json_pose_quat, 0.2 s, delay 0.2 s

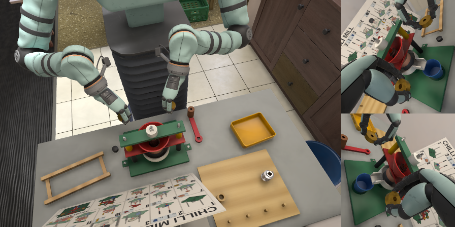R 374 -158 161, 0 0 -100, 82 57 0, 21, tips 13 22 104, 18 56 105, 3 55 105. L 373 -1 158, 1 0 -100, -85 53 0, 21, tips 12 -21 104, 18 -54 106, 4 -55 105. Base. Camera 754 -84 734, -51 11 -85, 25 97 -3
{"right": {"position": [0.374, -0.158, 0.161], "rotation": [0.000, -0.464, -0.886, -0.001], "gripper": 0.021, "thumb": [0.013, 0.022, 0.104], "index": [0.018, 0.056, 0.105], "middle": [0.003, 0.055, 0.105]}, "left": {"position": [0.373, -0.001, 0.158], "rotation": [0.003, -0.487, 0.873, 0.000], "gripper": 0.021, "thumb": [0.012, -0.021, 0.104], "index": [0.018, -0.054, 0.106], "middle": [0.004, -0.055, 0.105]}, "base": [0.000, 0.000, 0.000]}

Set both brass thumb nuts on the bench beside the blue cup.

{"right": {"position": [0.373, -0.157, 0.070], "rotation": [0.000, -0.479, -0.878, 0.003], "gripper": 0.007, "thumb": [0.014, 0.037, 0.100], "index": [0.017, 0.045, 0.102], "middle": [0.004, 0.051, 0.104]}, "left": {"position": [0.373, -0.001, 0.068], "rotation": [0.002, -0.486, 0.874, 0.001], "gripper": 0.006, "thumb": [0.014, -0.038, 0.099], "index": [0.018, -0.042, 0.102], "middle": [0.004, -0.049, 0.103]}}
